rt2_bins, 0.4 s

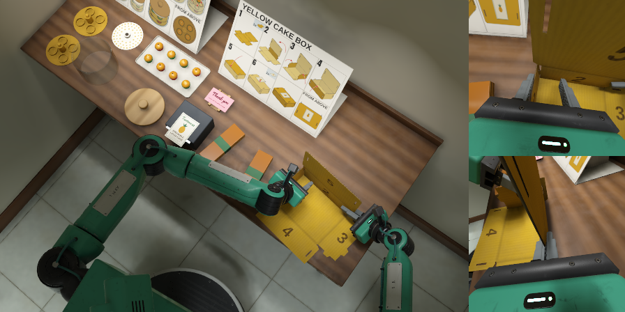R 643 -341 55, 25 81 -53, 96 -29 0, 1. L 660 -178 71, 68 -20 -70, -29 -96 0, 50. Base. Camera 201 -279 1670, 25 19 -95, 49 -87 -5

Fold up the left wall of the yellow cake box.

0 128 128 128 128 128 128 255 125 118 126 128 128 128 139 128 128 128
